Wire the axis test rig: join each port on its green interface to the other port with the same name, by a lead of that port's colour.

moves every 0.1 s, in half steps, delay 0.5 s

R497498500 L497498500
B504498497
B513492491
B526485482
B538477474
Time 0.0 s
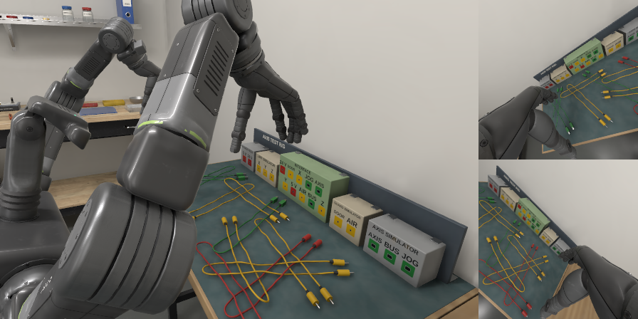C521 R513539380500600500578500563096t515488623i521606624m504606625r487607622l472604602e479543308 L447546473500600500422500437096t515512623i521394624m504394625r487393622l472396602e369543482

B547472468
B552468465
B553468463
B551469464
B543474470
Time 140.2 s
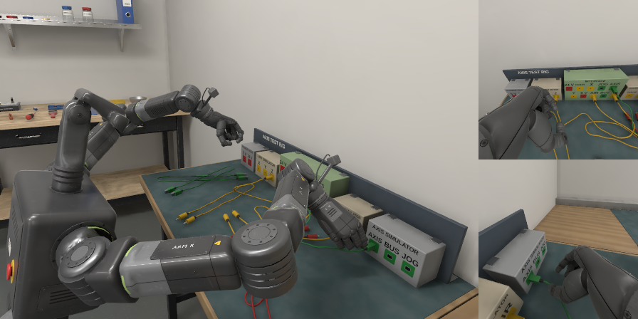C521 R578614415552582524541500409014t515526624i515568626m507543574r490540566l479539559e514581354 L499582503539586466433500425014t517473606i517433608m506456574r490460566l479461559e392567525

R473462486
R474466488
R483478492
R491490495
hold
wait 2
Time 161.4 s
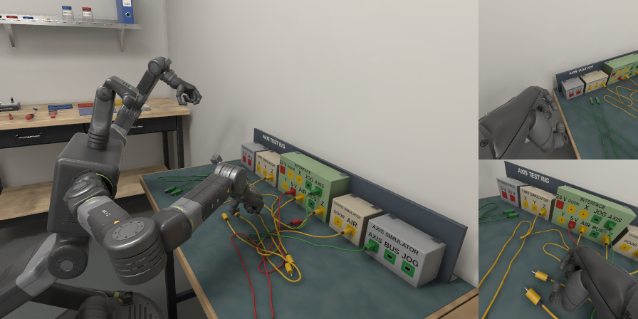C521 R506626468478593531582500557013t517527606i517567608m506543574r490540566l479539560e456592371 L448565587522588457411500455014t517473606i517433608m506456574r490460566l479461559e367582619

R505518506e508496509
R505518506
R506504502
R501504498
hold
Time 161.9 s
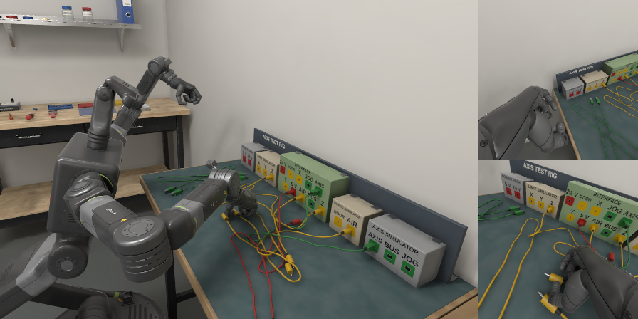C521 R503632474479593531582500557013t517527606i517567608m506543574r490540566l479539560e459593374 L448565587522588457411500455014t517473606i517433608m506456574r490460566l479461559e367582619

hold
hold
Rt500505500i500495500
hold
hold
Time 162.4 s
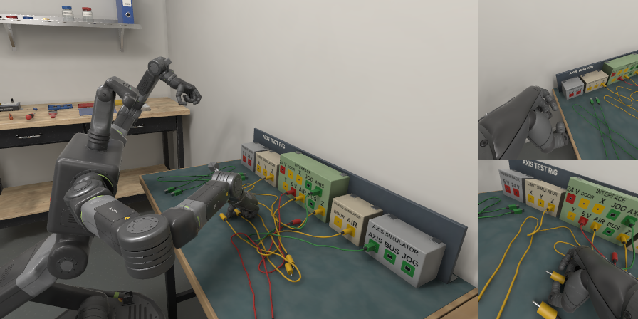C521 R504634475478593531582500557013t518527606i518567608m506543574r490540566l479539560e460592375 L448565587522588457411500455014t517473606i517433608m506456574r490460566l479461559e367582619

Rt499500501i500496501
Rt499497501i500496501
Ri500495500
Rt499497500i500495500
Ri500495500
Ri500495500
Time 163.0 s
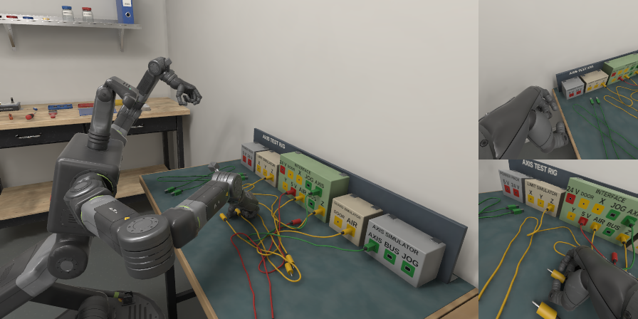C521 R504634475479593531582500557008t518530606i518563607m506543574r490540566l479539560e460592375 L448565587522588457411500455014t517473606i517433608m506456574r490460566l479461559e367582619

Ri500499500
Rt500506499i501496498m500500499r500500499l500500499
Rt501512496i502491494m500500497r500500497l500500497
Rt501515494i502488492l501500497
Rm500500497r500500497
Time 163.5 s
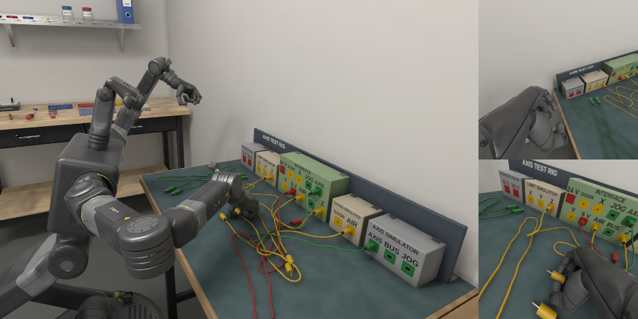C521 R504634476479593531582500557007t518528606i518557608m506543574r490540566l479539560e460592375 L448565587522588457411500455014t517473606i517433608m506456574r490460566l479461559e367582619

Rt501513494i502485491m500500497r500500497l501501497
Ri500484491m500500497
Rm500500497r500500497l500500498
Ri502484491m500500497r500500497l500500498
hold
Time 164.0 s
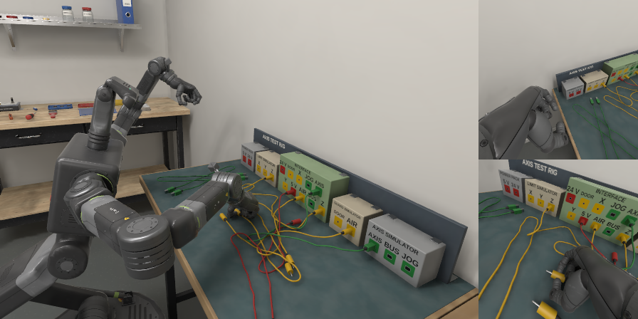C521 R504635475479593531582500557002t518533605i521556607m506543571r490540563l479539557e460592375 L448565587522588457411500455014t517473606i517433608m506456574r490460566l479461559e367582619

R500500497m500500497r500501498l500501498
R500482497
R501458498499506502500
R505430504500528500500t502510494i503485491m500501498r500501499l500501499
R509418515498552499500t501505497i502489494
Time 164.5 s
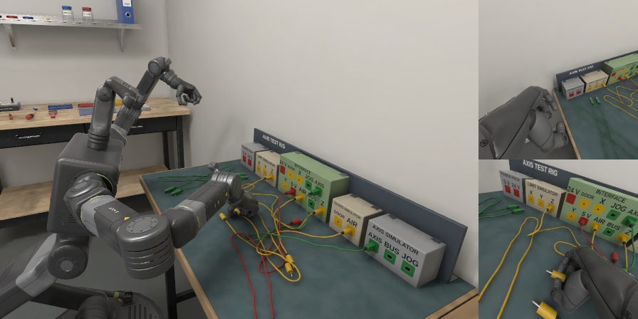C521 R504634476479593531582500557002t518534606i519557608m506543566r490540559l479540553e460592375 L448565587522588457411500455014t517473606i517433608m506456574r490460566l479461559e367582619

R518430529498568499500t501503498i502491495m500501499r499501499l500501499
R528452542498574499500t500505497i502489494m500501500r499501499e540442563
R535480547500576500500t500507496i501487492e546442584
R536492548500576500500t500508495i502486491r500501499
R533504548500578500500t501510495i501485490
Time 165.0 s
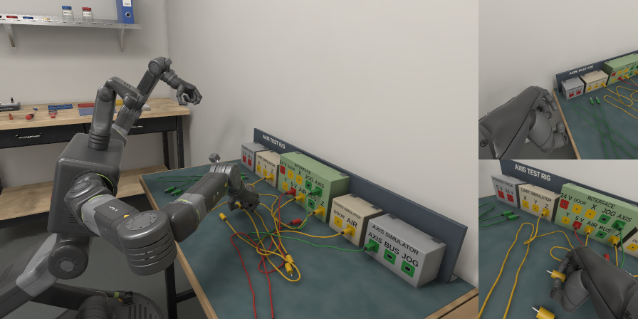C521 R505626476482593533588500548002t518534606i518557608m506544563r490541557l478541551e460590376 L448565587522588457411500455014t517473606i517433608m506456574r490460566l479461559e367582619

R533506548500578500500t502511493i498484489
R533512546498578499500t503512493i501483489
R536512545498576499500e532476636
R539516548500576500500i503484490
R545516550500574500500t502510494i503486491
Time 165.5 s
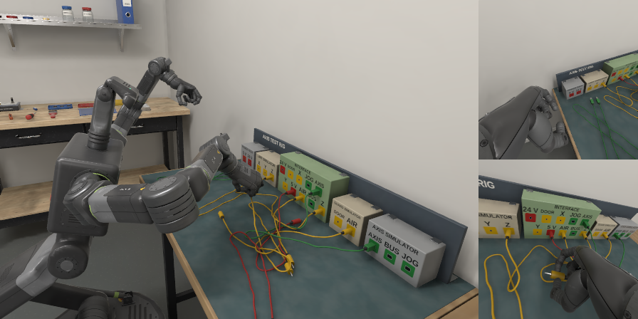C521 R513618486504593536599501489002t517534606i523557609m506545563r490542556l478542551e469577391 L448566587522588457411500454014t517473606i517433608m506456574r490460566l479461559e367582619

R552524550500570500500t501508495i502487492
R556526548498560499500t501503498i501490495m500500499
R552524538500538500500t501505498i501489494
R540518523501516498500t501506496i500487492
R524508508t501508495i502486491m500500501
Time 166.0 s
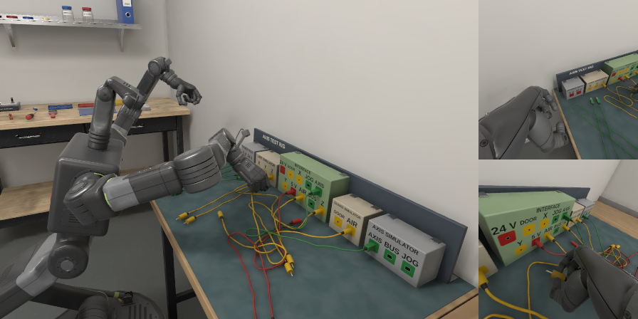C521 R523621498525593526572500431002t518534606i519557608m506545563r490543556l478542551e478571422 L448565587522588457411500454014t517473606i517433608m506456574r490460566l479461559e367582619

Rt501504497i499490493
Ri498490494
Rt501503498i500490494
R500498497
hold
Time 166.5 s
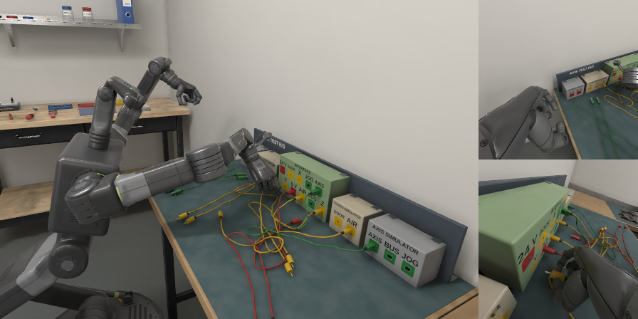C521 R535627507532593516544500410003t518533606i523557609m506545562r490543556l478542551e480578449 L448565588522588457411500454014t517473606i517433608m506456574r490460566l479461559e367582619

hold
hold
hold
R506496502
R514494505e495498519
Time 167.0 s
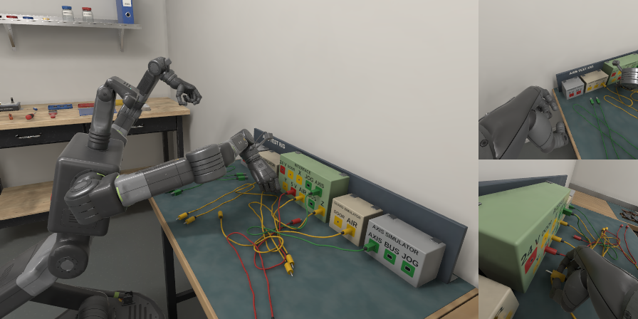C521 R536627507532593516545500411003t519533606i518557609m506545563r490543556l478542551e480578449 L448565587522588457411500455014t517473606i517433608m506456574r490460566l479461559e367582619

R517494508
R516494505500502500500
R514496505
R512498504
R512498504
R512498504
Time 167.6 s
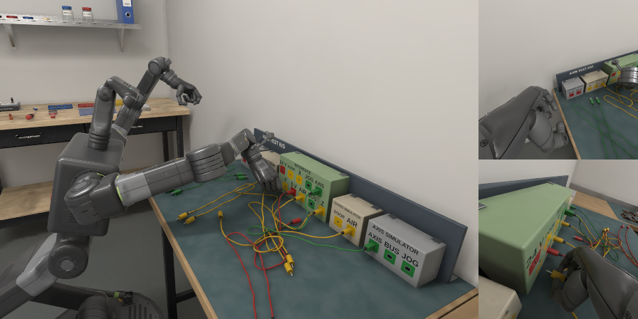C521 R538627508532593516545500411003t519533606i518557609m506545563r490543556l478542551e480578450 L448565587522588457411500455014t517473606i517433608m506456574r490460566l479461559e367582619

R508498503
hold
Rt501505497i502489493
Rt501507496i503487492
Rt501508496i503486491
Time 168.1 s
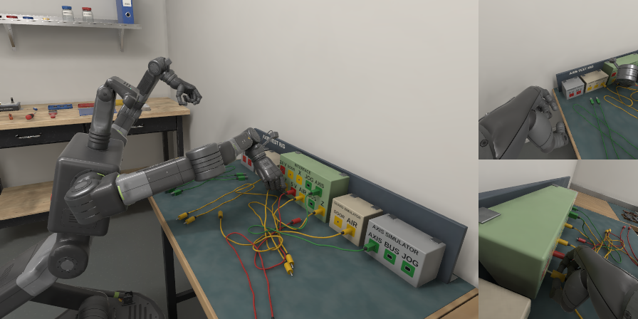C521 R541627510532593516544500410003t519533606i518557609m506545563r490543556l478542551e479579454 L448565587522588457411500454014t517473606i517433608m506456574r490460566l479461559e367582619

Rt501510495i503485490
Rt502511494i504483489
Rt502512494
hold
hold
R504498501500502500500t502514492i504481486
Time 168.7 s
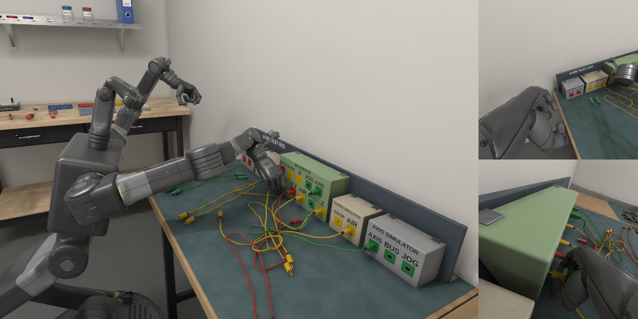C521 R542627510532593516544500410003t518533606i518557608m506545563r490543556l478542551e479579456 L448565587522588457411500455014t517473606i517433608m506456574r490460566l479461559e367582619

R508498503500504500500t503520487i506476481
R509500505t503521487
R510498507t504522487i506474480
R511498509
R513498510
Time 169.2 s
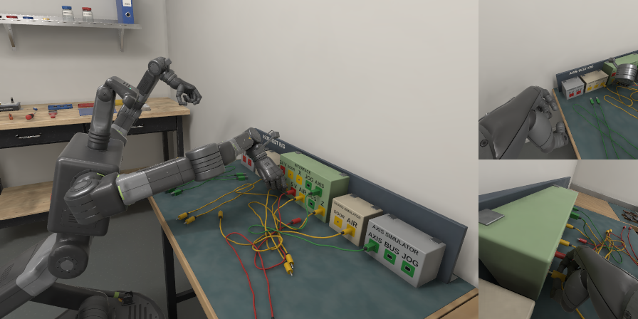C521 R542627510532593516544500410003t518534606i518557608m506545563r490543556l478542551e479579456 L448565587522588457411500455014t517473606i517433608m506456574r490460566l479461559e367582619

R514498511
R511498511
Rt505522485i506474481
R508498509
hold
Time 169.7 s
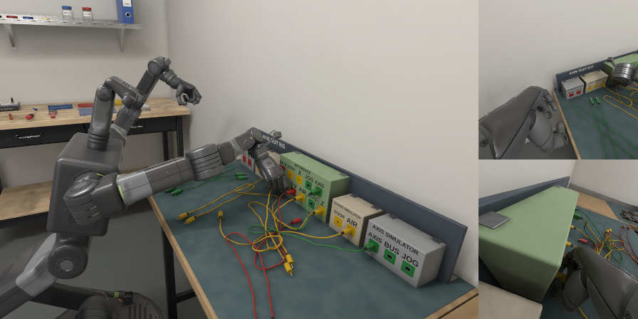C521 R544627511533593515542500409002t517534606i518557608m506545563r490543556l478542551e478581459 L448565587522588457411500455014t517473606i517433608m506456574r490460566l479461559e367582619

hold
hold
hold
hold
R503498502
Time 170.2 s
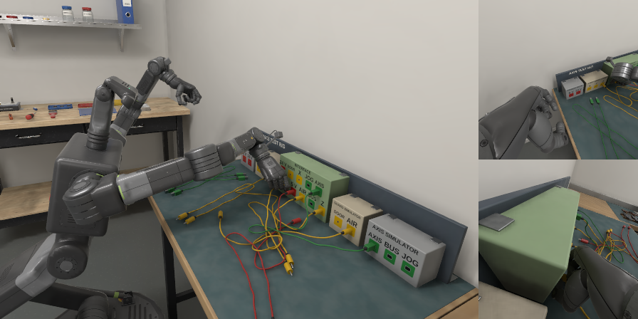C521 R545627512533593515542500409001t515535605i518558608m506545563r490543556l478542551e477582461 L448565587522588457411500455014t517473606i517433608m506456574r490460566l479461559e367582619

R501496496t505517491i505479487
R499496494t501506497i501492496
Rt499500500i500500501
Rt500499499i500501500
R500498497t500498499i500501499
Rt500497500i500501499
R496496495t500494501i499506499m500499502r500499501l500499501
R490484493t502493502i500506499m500499505r500497503
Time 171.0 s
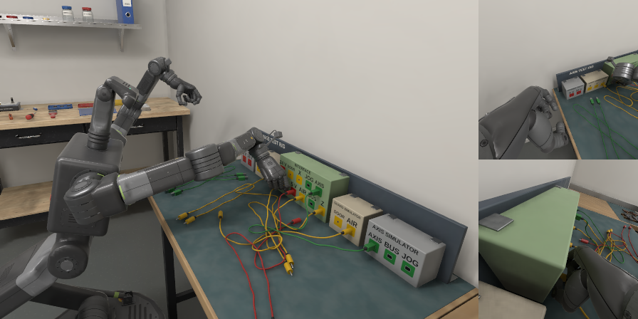C521 R544627512533593515542500409002t515535606i518558609m506545563r490543556l478542551e478581459 L448565588522588457411500454014t517473606i517433608m506456574r490460566l479461559e367582619

R481470488t503496500i500503499m500498507r500498506l501498505
R467460480t502498500i500502499m500499507l501499504
R455462473t501500500m500500506r500500503e499464459
R451468472r500500502l500500502
R457476474r500500502
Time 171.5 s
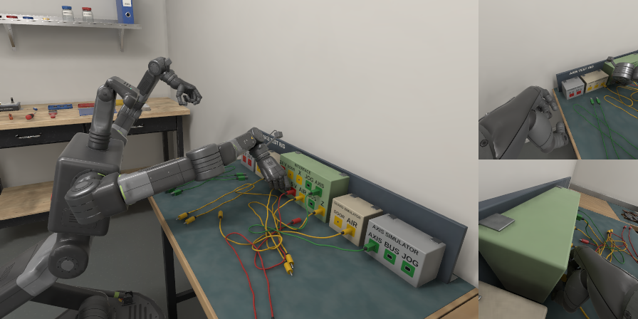C521 R545627511533593515543500409008t514531606i518562609m506545563r490542556l478542551e478581459 L448565588522588457411500454014t517473606i517433608m506456574r490460566l479461559e367582619

R472486484m500500501r500500502l500500502
R489494491r500500502
Rr500500502l500500502
Rr500500502
hold
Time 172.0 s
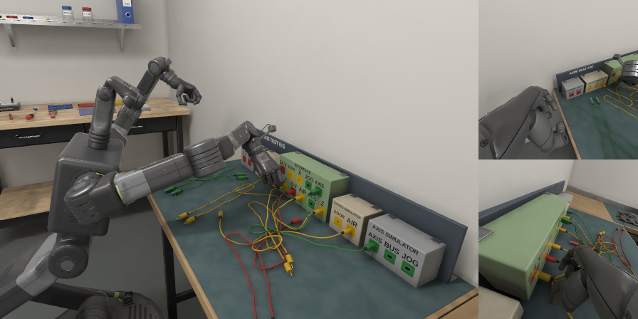C521 R537619507533593515543500410014t517527606i517567607m506543573r490540562l478540556e478574451 L448565587522588457411500455014t517473606i517433608m506456574r490460566l479461559e367581619

hold
Rl501499501
hold
hold
R483478489
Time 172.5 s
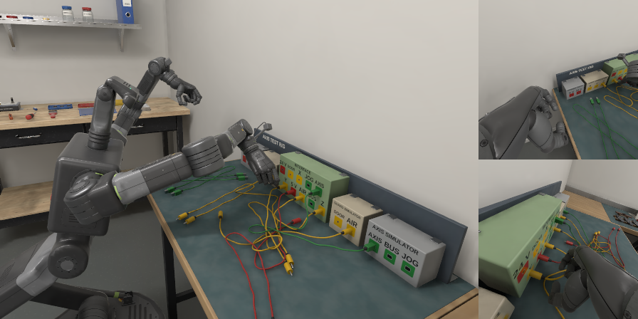C521 R533618505533593515542500409014t517527606i517567607m506543574r490540565l478540559e478573448 L448565587522588457411500455014t517473606i517433608m506456574r490460566l479461559e367582619

R468456483
R458442475
R460448477e484458478
R475468483
hold
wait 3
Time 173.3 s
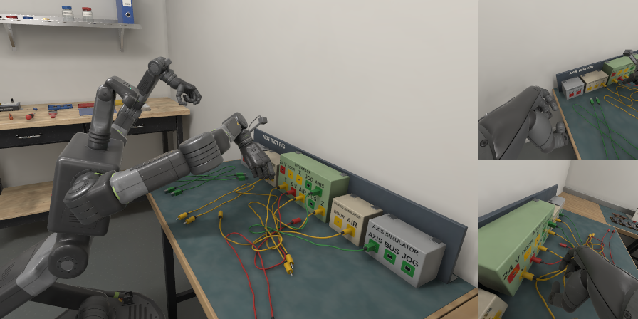C521 R528610502533593515543500410014t517527606i517567607m506543574r490540566l479539560e477569444 L448565587522588457411500455014t517473606i517433608m506456574r490460566l479461559e367581619

R497496498 B496501500
B485506502
B470513503
B458519505
B453522505
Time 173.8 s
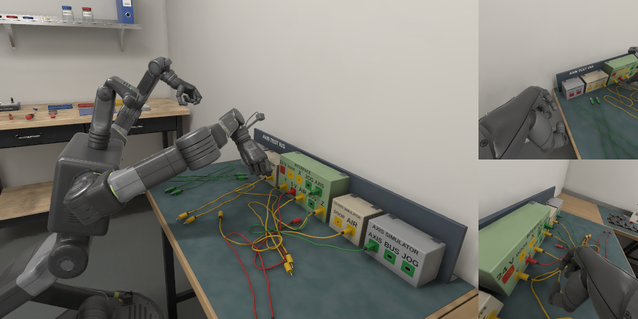C521 R526608501532593515542500409014t517527606i517567607m506543574r490540566l479539560e476565442 L448566587522588457411500454014t517473606i517433608m506456574r490460566l479461559e367582619

B456521505
B466516504
B482508502
hold
hold
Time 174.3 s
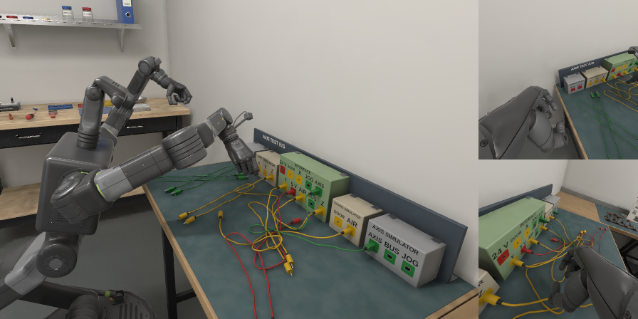C521 R512607504532593515543500410014t517527606i517567607m506543574r490540566l479539560e465564444 L433565589522588457411500454014t517473606i517433608m506456574r490460566l479461559e355582621

hold
hold
hold
hold
hold
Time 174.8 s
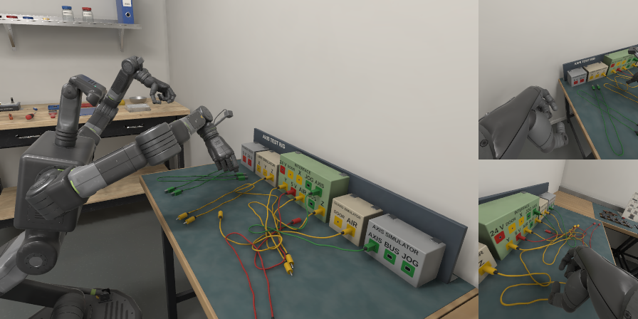C521 R499608507532593516544500410014t517527606i517567607m506543574r490540566l479539560e450565447 L419565592523588457412500453014t517473606i517433608m506456574r490460566l479461559e338581623

hold
hold
hold
R494500475500492500500e496486472
R489504451500480500500e494478435
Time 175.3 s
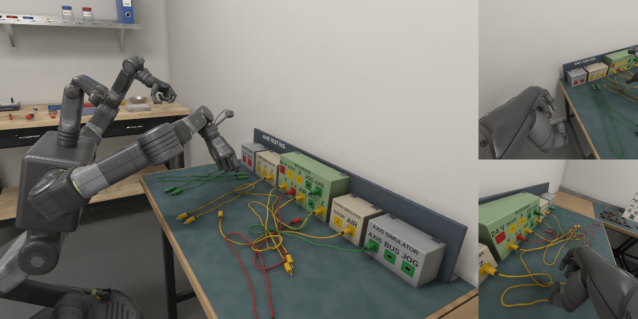C521 R498607507532593516544500410014t517527606i517567607m506543574r490540566l479539560e450565447 L419565592523587457412500453014t517473606i517433608m506456574r490460566l479461559e338582623

R487510422501462498500e494482384
R484514407503448500500
R482514403502438501500
R481514407500434500500
R483516411500434500500
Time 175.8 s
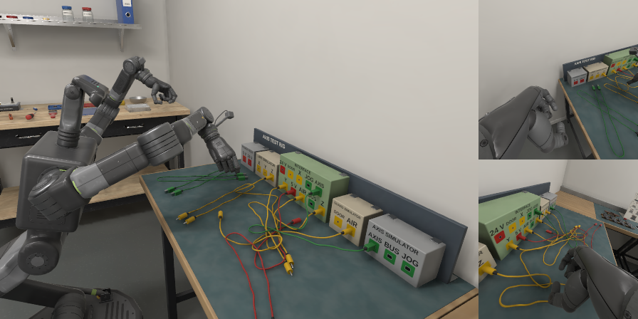C521 R498608505532593516547499412014t517527606i517567607m506543574r490540566l479539560e450564446 L420565592523587457412500453014t517473606i517433608m506456574r490460566l479461559e338582623

R484518412501432498500
R486524411501432498500
R484532412500436500500
R486536416500444500500
R487536429502454501500
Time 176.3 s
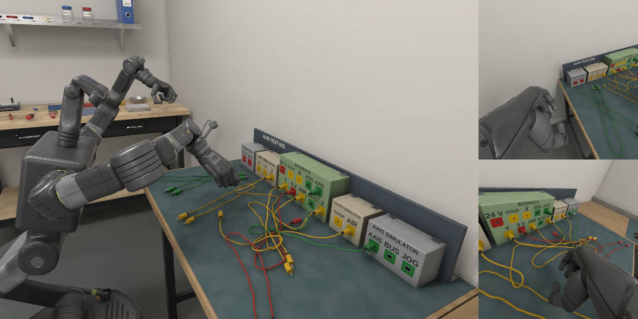C521 R495611486523593529578500438014t517527606i517567607m506543574r490540566l479539560e446565411 L420565592523588457412500453014t517473606i517433608m506456574r490460566l479461559e338582623

R490532447500470500500
R491526463500482500500
R495514481
R497506490
hold
